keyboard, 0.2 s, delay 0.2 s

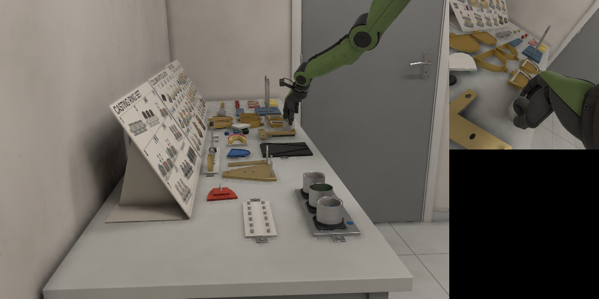R 242 361 1592, -12 99 -1, -4 0 100, 44, tips 15 15 125, 24 74 126, 6 74 126, -10 40 66. Base. Camera 406, -1 28 96, 100 4 0

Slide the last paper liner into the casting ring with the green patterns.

> r17 e3 x17 thumb 1 0 0 index 0 -2 1 middle 0 -1 0 ring 0 0 -2
